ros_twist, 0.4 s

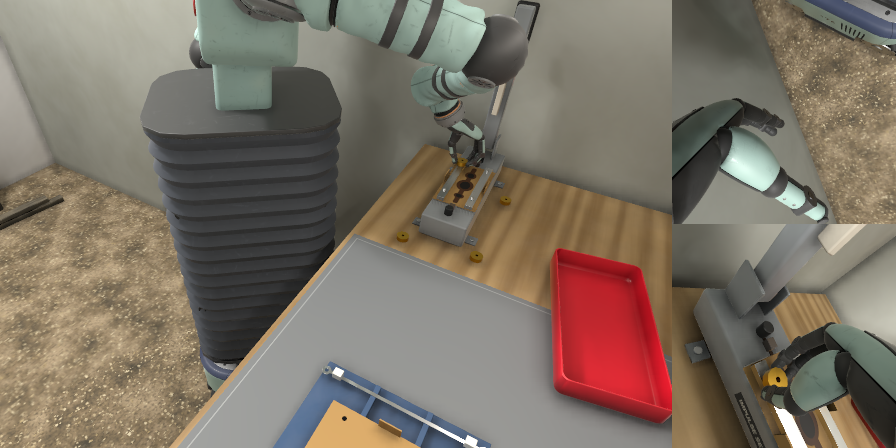R 450 -97 838, -1 0 -100, 97 -24 -1, 16, tips 14 26 104, 19 55 105, 3 53 104. L -103 383 500, -68 30 -67, -70 0 71, 81, tips 13 10 103, 18 -89 104, 3 -89 105. Base. Camera -2 -906 1366, 15 75 -64, 98 -17 3

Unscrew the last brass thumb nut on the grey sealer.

right_twist: {linear: {x: 0.000, y: -0.002, z: 0.000}, angular: {x: 0.01, y: 0.00, z: 1.96}}
right_gripper: {position: 0.001}
right_thumb: {thumb_x: -0.008, thumb_y: -0.028, thumb_z: 0.022}
right_index: {index_x: 0.004, index_y: 0.017, index_z: 0.010}
right_middle: {middle_x: 0.001, middle_y: 0.018, middle_z: 0.010}
left_twist: {linear: {x: 0.000, y: -0.001, z: 0.001}, angular: {x: 0.00, y: 0.00, z: 0.00}}
left_gripper: {position: 0.081}
left_thumb: {thumb_x: 0.000, thumb_y: 0.000, thumb_z: 0.000}
left_index: {index_x: 0.000, index_y: 0.000, index_z: 0.000}
left_middle: {middle_x: 0.000, middle_y: 0.000, middle_z: 0.000}
cmd_vel: {linear: {x: 0.000, y: 0.000}, angular: {z: 0.000}}
